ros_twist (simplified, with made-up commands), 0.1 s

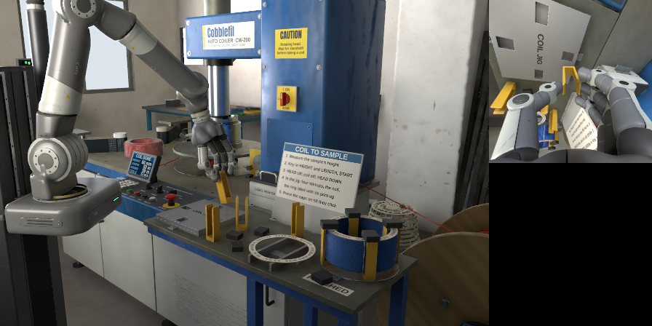R 433 287 144, 27 6 -96, 38 91 16, 29, tips 0 -26 176, 30 21 177, 0 26 179, -30 21 177. Base. Camera 712 -1057 496, -14 96 -23, 99 14 -1

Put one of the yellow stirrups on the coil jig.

twist: {linear: {x: -0.078, y: 0.041, z: -0.020}, angular: {x: 0.07, y: -0.04, z: -0.55}}
gripper: {position: 0.014}
thumb: {thumb_x: 0.000, thumb_y: 0.000, thumb_z: 0.000}
index: {index_x: 0.000, index_y: 0.000, index_z: 0.000}
middle: {middle_x: 0.000, middle_y: 0.000, middle_z: 0.000}
ring: {ring_x: 0.000, ring_y: 0.000, ring_z: 0.000}
cmd_vel: {linear: {x: 0.000, y: 0.000}, angular: {z: 0.00}}
